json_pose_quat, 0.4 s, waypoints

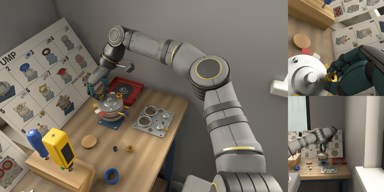R 535 -234 107, 0 -1 -100, 62 79 -1, 11, tips 12 27 104, 21 50 105, 5 50 104. Base. Camera 143 204 638, 33 -64 -69, -90 -43 -3
{"arm": {"position": [0.535, -0.234, 0.107], "rotation": [0.000, -0.328, -0.945, 0.006], "gripper": 0.011, "thumb": [0.012, 0.027, 0.104], "index": [0.021, 0.050, 0.105], "middle": [0.005, 0.050, 0.104]}, "base": [0.000, 0.000, 0.000]}

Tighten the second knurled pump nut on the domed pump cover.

{"arm": {"position": [0.534, -0.233, 0.106], "rotation": [0.000, -0.706, -0.708, 0.003], "gripper": 0.000, "thumb": [0.014, 0.044, 0.098], "index": [0.019, 0.041, 0.102], "middle": [0.004, 0.044, 0.102]}}
